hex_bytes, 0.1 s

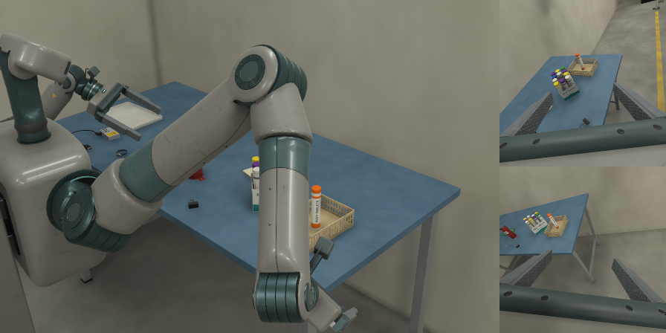R 104 705 834, 31 58 76, 68 42 -60, 128. L -332 702 1595, 85 50 -18, -31 19 -93, 128. Camera 1035, -2 48 88, 100 4 0

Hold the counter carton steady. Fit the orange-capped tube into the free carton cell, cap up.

8018008008018017FF5008028017FF8008017FF000
